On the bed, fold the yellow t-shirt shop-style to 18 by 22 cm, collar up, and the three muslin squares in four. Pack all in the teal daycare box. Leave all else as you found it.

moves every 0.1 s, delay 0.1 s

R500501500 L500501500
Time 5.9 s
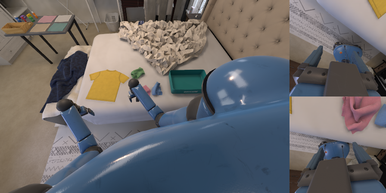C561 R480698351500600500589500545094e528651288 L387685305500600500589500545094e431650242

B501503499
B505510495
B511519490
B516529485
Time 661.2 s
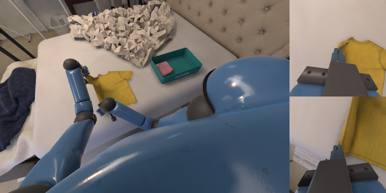C561 R422670312450585515556519581002e521651277 L384649380474586545592507539003e424626283

R505501503498502502500 L519500510500499501500
R505502503498502502500 L519502510501499501500
R506502503497501503500 L519504510501499501500
R506502503497501503500 L520506510500499501500
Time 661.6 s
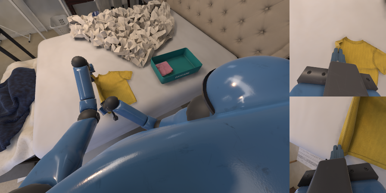C561 R425670313447584513557524579002e524652277 L392649384472585544591508541003e428625285

R505502502498501503500 L520507510500499501500
R505503502497502502500 L518508509501499501500
R505504503497502502500 L517509509501499501500
R505504503498501503500 L517510509500499501500
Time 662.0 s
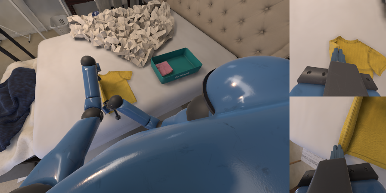C561 R427671314444582510558529576002e527652276 L401651389470584544590510542003e433624287

R505504502498501503500 L517512508500499501500
R505505502497502503500 L516514508500499501500
R504505502497502503500 L515516508501499501500
R504505502497501503500 L514517507501499501500
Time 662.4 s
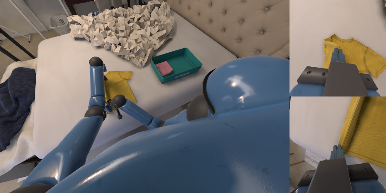C561 R429672315441580509558535574002e531653275 L408657392468584544589511544003e437623289

R504506501497501503500 L512518506500499501500
R503506501497501503500 L509518505500499501500
R502506501497501502500 L508519504501499501500
R502507501498502502500 L507520503501498502500
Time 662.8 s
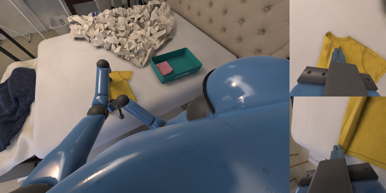C561 R431674316437578506557540571002e534653274 L413664395466583544588512545003e440622290

R502507500498502503500 L506521503
R501507500497501503500 L505520503500499501500
R501506501497501502500 L504518502
R500505501498501502500 L502514501
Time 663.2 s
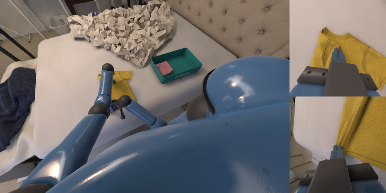C561 R431677317435576505557545568002e536653273 L416673396463582544587514547003e442621291

R500504500 L500510501
hold
L500502500
hold
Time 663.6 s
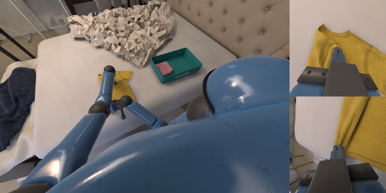C561 R432678317433574504557547567002e537654272 L417677397463582544587514547003e442620292

hold
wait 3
R500500500 L499497499
R500499500501500499500 L497493498
R499498499502500498500 L494488497
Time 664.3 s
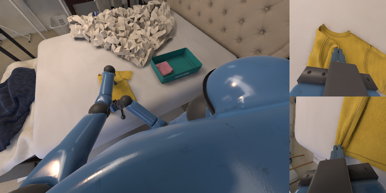C561 R432678317433574504557547567002e536654272 L416676396463582544587514547003e442620291

R498497499502499497500 L491483496500500499500
R498496499503499497500 L488480495500500498500
R497496498503499497500 L486481493500500498500
R497496498503499497500 L485483492
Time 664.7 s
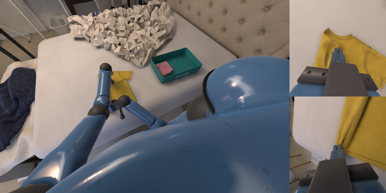C561 R431676316436577506558543569002e535653273 L413669395465583544587512547003e440623289

R496497498503499496500 L484485492500500499500
R495498497503499496500 L482488491500500498500
R494498497503499497500 L480490490
R494499497503499497500 L479491489500501499500
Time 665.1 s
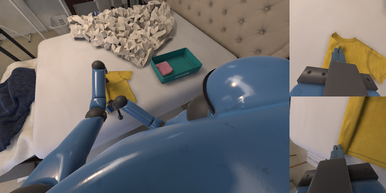C561 R429674315440580509559536572002e532653274 L405661391467583544588510547003e436625287

R493499496502499497500 L478491489500501499500
R492499496502499498500 L477493488500500498500
R492499496503499498500 L476495488
R493500497503499497500 L476498488499500499500
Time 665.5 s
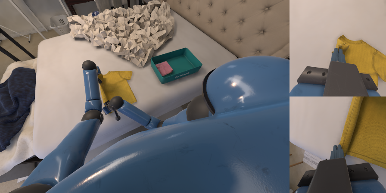C561 R426673314443582511559531574002e528652276 L396657386469584544588508546003e431627284

R493501496503499497500 L477500489499500499500
R493502496503499497500 L478504489500500498500
R493503496503499497500 L478507488
R493503496503499496500 L478509487500500499500
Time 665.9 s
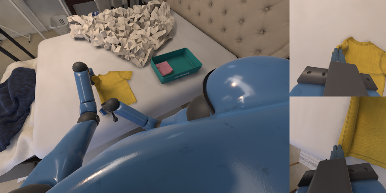C561 R423673312447584514560525576002e524652276 L386657381471585544588507546003e426628281

R493504497503499496500 L478511488500500498500
R494505497503499497500 L478511489
R494505497503499498500 L479512489500500499500
R494505496502500498500 L480513489500501499500
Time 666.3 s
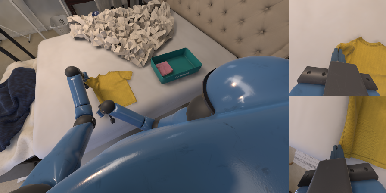C561 R420675311451586517560518578002e521651276 L376661376473586544589504546003e422630278

R494507496502500498500 L481514489
R494508497 L483515491
R495506498501499499500 L486515492
R497505499 L490511495500500499500
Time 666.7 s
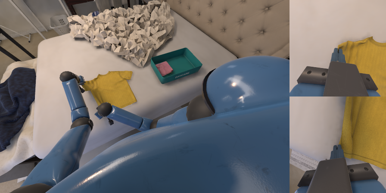C561 R417677310453586519560514579002e518650276 L367667371474586544589504545003e418631275

R498504499 L494507497
L497503499
hold
L500501500
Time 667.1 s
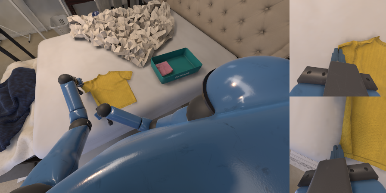C561 R416678309454587519559514579002e517650276 L364670370475586544589503545003e417631274

hold
L500500500
R500500500 L501499501
R501499500 L504497502
R502498500499501502500 L507494504500500501500
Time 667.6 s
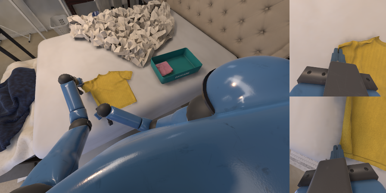C561 R416678309454586519559514579002e517650276 L365670370475586544589503545003e417631274

R503497501497501503500 L509491506
R503496502497501503500 L511490507500499501500
R503496501497501503500 L513491508500499501500
R504498501497501503500 L514492508500500501500
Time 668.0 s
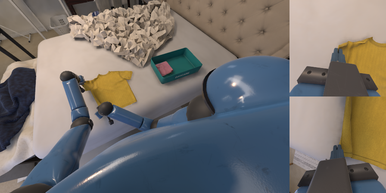C561 R417676310451585517560519578002e519651276 L369665372474586544589504546003e418630276

R504498502497501503500 L515492508500500501500
R504498502497501502500 L515494508500500501500
R504498502497500502500 L515494508500500501500
R504498502497500503500 L516495508500500501500
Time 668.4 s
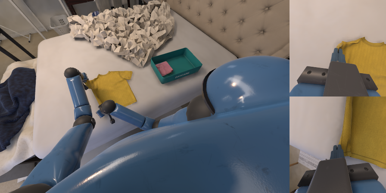C561 R419675310447584514560525576002e521651276 L375662376472586543589505546003e421630278

R504499502497501503500 L517496508500500501500
R504500502498501503500 L517497509500500501500
R504500502498501503500 L516499509500500501500
R505500502497501503500 L517501508500500501500
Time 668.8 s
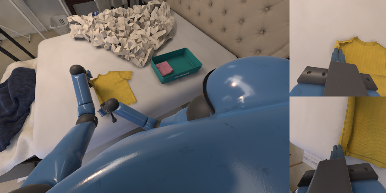C561 R421674311444582511559531574002e524652276 L383660380471585544589507546003e425629280

R505501502497501502500 L517503508500499501500
R505502502497501502500 L517504508
R505501502497501503500 L516505508500500501500
R504501502498500503500 L517505508
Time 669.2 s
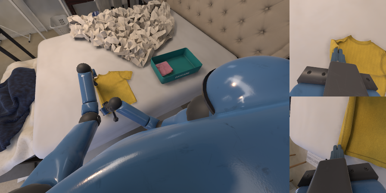C561 R423674312441580508559536572002e527652276 L390661383469585543588508547003e428628282

R505502503498500502500 L517505508500500501500
R505502503498501502500 L516506509
R505502502498501502500 L515507508500500501500
R504503502498501502500 L515508508
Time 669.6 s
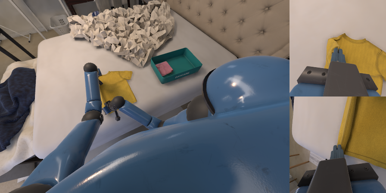C561 R425674313438578506558541570002e530653275 L397663387468584543588509547003e432627284

R504504502498500502500 L515510508500500501500
R505504502498500501500 L515510507500500501500
R505504502498501501500 L514511507500500501500
R505504502 L514512507500500501500
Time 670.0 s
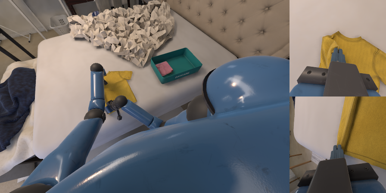C561 R427675314436577504558544569002e532653275 L404667390467584543588511547003e435626286

R504504502499500502500 L514512507500500501500
R504504502499500502500 L513512506500499501500
R504505502498500501500 L513513506500499501500
R504505502498500501500 L511513506500500501500
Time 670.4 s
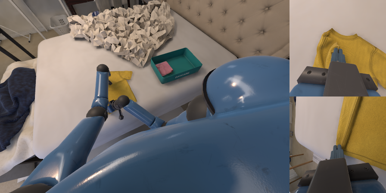C561 R429677315435576503557546568002e534653274 L410672393465584542587512548003e438624288

R504505502499501501500 L509511505500500501500
L507508503500500501500
R501502500 L504506502
hold
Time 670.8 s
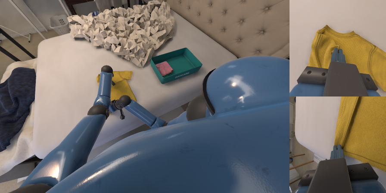C561 R430678316434575503557548567002e535653273 L413676395464583542587514548003e440622290

L500502501
hold
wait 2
L503501501
L506502503
